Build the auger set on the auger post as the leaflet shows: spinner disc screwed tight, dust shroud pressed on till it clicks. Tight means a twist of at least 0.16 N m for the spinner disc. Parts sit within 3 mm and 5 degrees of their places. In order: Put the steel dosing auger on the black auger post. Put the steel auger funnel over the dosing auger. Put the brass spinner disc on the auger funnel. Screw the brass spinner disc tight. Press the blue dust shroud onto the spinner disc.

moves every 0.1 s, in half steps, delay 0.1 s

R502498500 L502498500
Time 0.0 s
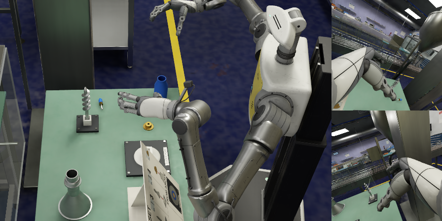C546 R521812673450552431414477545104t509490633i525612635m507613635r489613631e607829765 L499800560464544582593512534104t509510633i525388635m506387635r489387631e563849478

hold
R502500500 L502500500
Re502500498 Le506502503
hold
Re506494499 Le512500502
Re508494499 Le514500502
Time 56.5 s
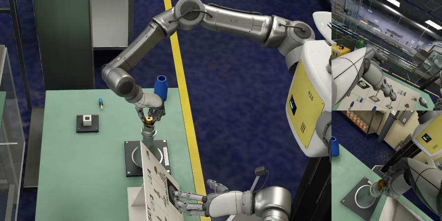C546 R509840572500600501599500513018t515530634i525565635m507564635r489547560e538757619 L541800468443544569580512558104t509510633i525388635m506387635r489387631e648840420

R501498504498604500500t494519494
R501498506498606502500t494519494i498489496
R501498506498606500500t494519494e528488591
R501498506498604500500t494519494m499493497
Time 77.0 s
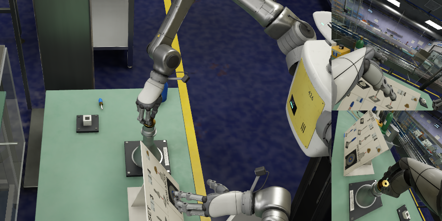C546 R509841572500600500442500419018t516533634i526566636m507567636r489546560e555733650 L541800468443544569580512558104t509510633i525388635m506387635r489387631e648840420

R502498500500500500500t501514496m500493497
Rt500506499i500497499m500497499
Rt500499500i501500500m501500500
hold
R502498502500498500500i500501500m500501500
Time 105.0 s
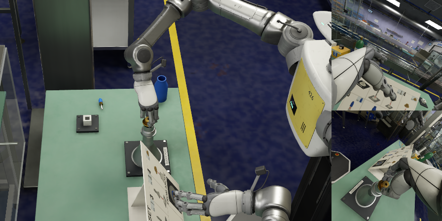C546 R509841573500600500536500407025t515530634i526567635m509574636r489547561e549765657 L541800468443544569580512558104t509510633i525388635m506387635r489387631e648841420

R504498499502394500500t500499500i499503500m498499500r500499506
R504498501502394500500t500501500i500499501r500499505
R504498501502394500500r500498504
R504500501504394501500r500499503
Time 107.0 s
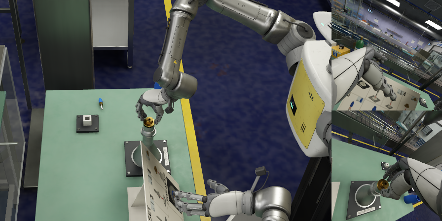C546 R509841572501600501407501538033t515526634i526575636m507575635r489544571e545741633 L541800468443544569580512558104t509510633i525388635m506387635r489387631e648841420

R504498503
hold
hold
R502498502500500500500
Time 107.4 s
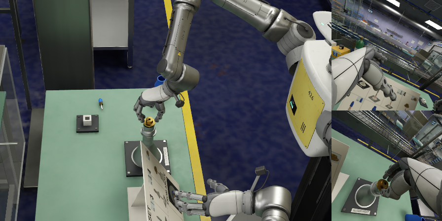C546 R509841572500600500401500513033t515526634i526575636m507575635r489544571e548739639 L541800468443544569580512558104t509510633i525388635m506387635r489387631e648841420

Rt500501500i500498500
Rt501504500i500495500m500496500
R502500502t501505500i500494500m500495500
R502502502500502500500t501505500i499494500m500495500
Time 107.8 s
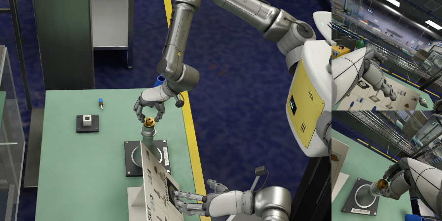C546 R509841573500600500401500513030t515527634i526573636m507575635r489544571e548739639 L541800468443544569580512558104t509510633i525388635m506387635r489387631e648841420

Rt501504500i499494500m500495500
Rt501504500i500493500m500495500
Rt500499500i500499499m500495500
R502500502500502500500m500497500
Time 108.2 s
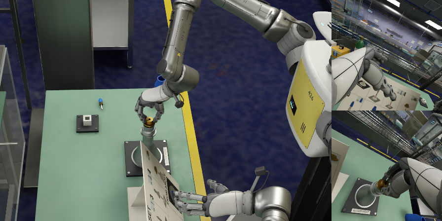C546 R509841572500600500401500514021t515531635i526567636m507568636r489544571e548739639 L541800468443544569580512558104t509510633i525388635m506387635r489387631e648841420

Rt501512497i498491498m500495498r500500499
Rt503524492i498486496m499492495r500500497
R504498503500502500500t502523493
R504498503500528500500t502522493m500492496r500500497
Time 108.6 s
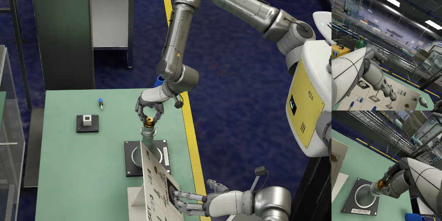C546 R509841573500600500401500515017t516532634i526566636m506565634r489544570e547740638 L541800468443544569580512558104t509510633i525388635m506387635r489387631e648841420

R502498500500568500500t502521494i497487496m500494498r500500497
R500498500500568500500t502522493i497486495r500500497
R502498500500534500500t502525492i497485495m500492497r500500497
Rt503526491m500489496r500500497
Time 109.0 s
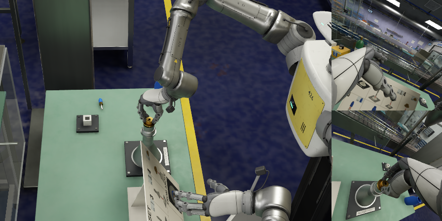C546 R509841572500600500412500548016t516533634i526565636m506566635r489544566e545742631 L541800468443544569580512559104t509510633i525388635m506387635r489387631e648841420

R503498505500502500500t503528489i496485494m500488495r500501497
Rt503528489r500501497
Rt503528489
R502498502500512500500t503528489r500501498
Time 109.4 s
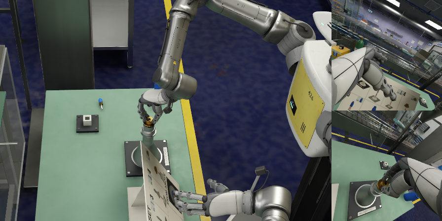C546 R509841572500600500414500551016t516533634i526565636m507566635r489545562e544742630 L541800468443544569580512558104t509510633i525388635m506387635r489387631e648841420

R502498502500532500500t503528489
R502498502500532500500t503528489r500501499
R503500505500516500500t503528489m499487494r500501499
R503498505t503528489
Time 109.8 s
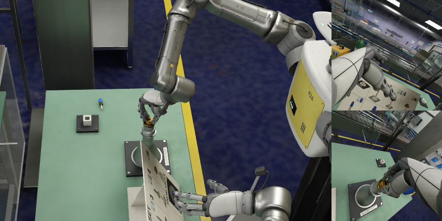C546 R509841572500600500423500564016t516533634i526564636m507567635r489546561e543743627 L541800468443544569580512558104t509510633i525388635m506387635r489387631e648841420

Rt503528489
Rt503527490i497486495
R503498505500504500500t501513496i498493498m499494498
Rt500499500i499500500m500500501
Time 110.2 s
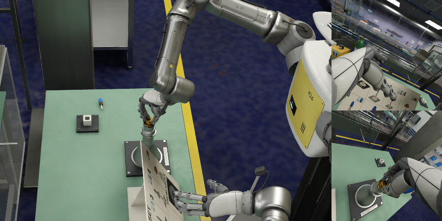C546 R509841572500600500424500565016t516533634i527564636m507567635r489546560e543743627 L541800468443544569580512558104t509510633i525388635m506387635r489387631e648841420

Ri499501500m500501500
hold
R503488505t500500499i500501499m500501499
R501470504t500499500m500501500
